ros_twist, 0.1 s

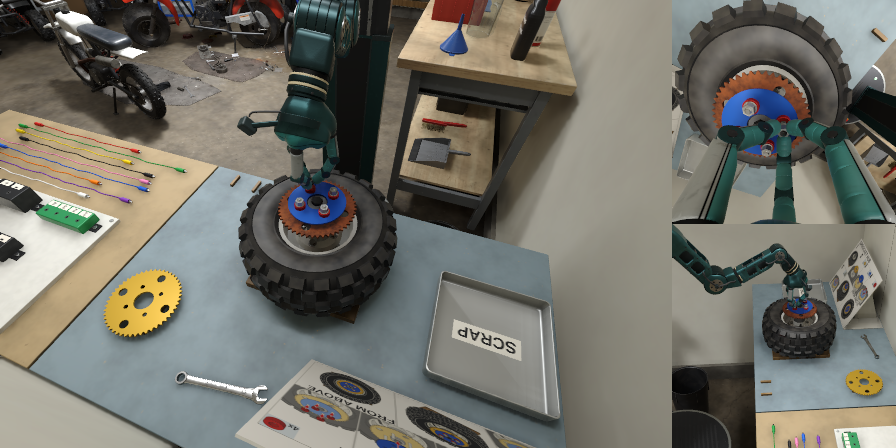R 592 36 227, 0 0 -100, -99 12 0, 8, tips 0 -13 152, 10 6 152, -10 6 152. Base. Camera 1006 174 615, -63 -13 -77, -22 98 1

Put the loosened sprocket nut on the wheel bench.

twist: {linear: {x: -0.014, y: -0.033, z: 0.085}, angular: {x: 0.00, y: 0.00, z: -0.12}}
gripper: {position: 0.000}
thumb: {thumb_x: 0.000, thumb_y: 0.000, thumb_z: 0.000}
index: {index_x: 0.000, index_y: 0.000, index_z: 0.000}
middle: {middle_x: 0.000, middle_y: 0.000, middle_z: 0.000}
cmd_vel: {linear: {x: 0.000, y: 0.000}, angular: {z: 0.00}}
